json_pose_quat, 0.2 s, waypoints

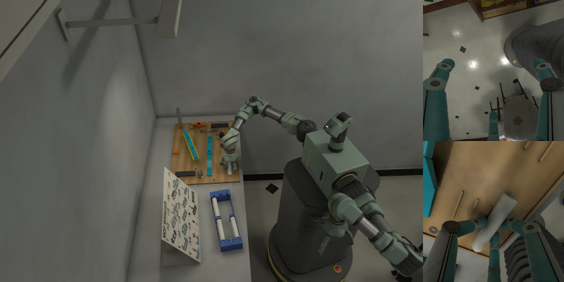R 414 -386 26, 0 0 -100, -95 30 0, 23, tips 0 -23 146, 14 10 144, -14 11 143. L 253 359 329, 0 0 -100, 0 -100 0, 142, tips 0 82 147, 71 -41 147, -71 -41 147. Base. Camera 858 898 1624, -18 -68 -71, -95 31 -6
{"right": {"position": [0.414, -0.386, 0.026], "rotation": [0.003, -0.592, 0.806, 0.000], "gripper": 0.023, "thumb": [0.000, -0.023, 0.146], "index": [0.014, 0.010, 0.144], "middle": [-0.014, 0.011, 0.143]}, "left": {"position": [0.253, 0.359, 0.329], "rotation": [0.000, 1.000, 0.000, -0.001], "gripper": 0.142, "thumb": [0.000, 0.082, 0.147], "index": [0.071, -0.041, 0.147], "middle": [-0.071, -0.041, 0.147]}, "base": [0.000, 0.000, 0.000]}

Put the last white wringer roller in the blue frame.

{"right": {"position": [0.414, -0.387, 0.035], "gripper": 0.006, "thumb": [0.000, -0.014, 0.143], "index": [0.008, 0.005, 0.141], "middle": [-0.009, 0.006, 0.141]}, "left": {"rotation": [0.000, 1.000, 0.000, 0.000]}}
